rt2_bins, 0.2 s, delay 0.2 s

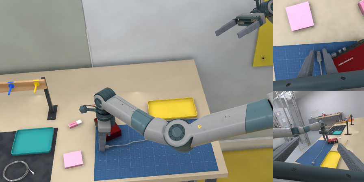R 585 4 330, 6 99 -11, 92 -9 -38, 128. L 685 665 23, 9 14 -99, 85 -53 0, 27. Camera -285 1189 1231, 61 -46 -65, -64 -77 -6

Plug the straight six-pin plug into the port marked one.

0 128 128 128 128 128 128 0 128 128 128 128 128 128 201
